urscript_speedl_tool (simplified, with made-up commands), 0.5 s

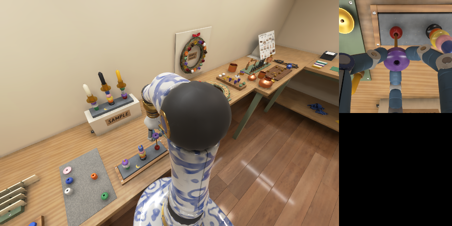R -68 536 402, 0 100 0, -99 0 -12, 28, tips 0 -20 145, 20 12 145, -19 11 146. Base. Camera 682, 0 69 72, 100 0 0

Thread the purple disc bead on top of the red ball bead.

speedl(in_tool([0.000, -0.001, 0.114, 0.00, 0.00, 0.00]), a=5)
rq_move(232)
set_thumb([0.000, 0.000, 0.000])
set_index([-0.003, 0.001, 0.002])
set_middle([0.000, 0.003, 0.001])
set_base([0.000, 0.000, 0.000])
